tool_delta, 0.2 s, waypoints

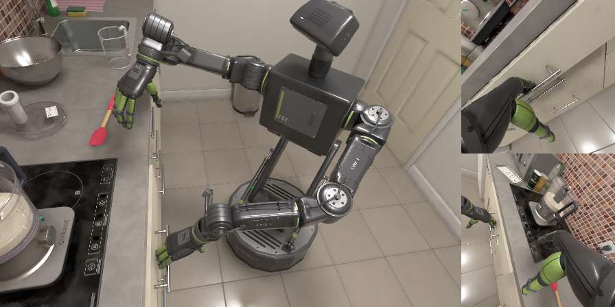R -207 498 605, 0 100 0, -57 0 -82, 96, tips 15 -11 123, 21 104 125, 4 105 125, -13 105 122, -28 103 103. L -91 812 349, 0 100 -1, 99 0 16, 96, tips 15 12 123, 21 -107 124, 4 -106 125, -13 -107 122, -28 -104 102. Camera 1585, 5 73 68, 100 -7 0

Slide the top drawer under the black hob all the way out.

R482498507500500507482t500511501i500486501m500488500r500488500l500492504 L500513501i500502501
